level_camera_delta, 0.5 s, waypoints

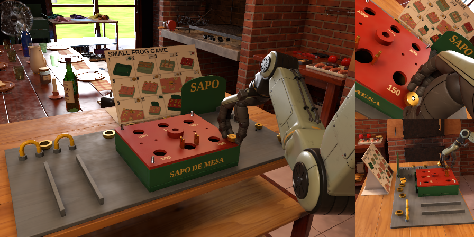R 177 411 845, 1 100 0, -47 0 88, 30, tips 19 31 149, 31 81 150, 8 81 150, -13 49 79. Base. Camera 522, 1 39 92, 100 -3 0

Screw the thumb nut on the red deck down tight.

R499500500499413501499t500500500i500500500m500500500r500500500 B500500500
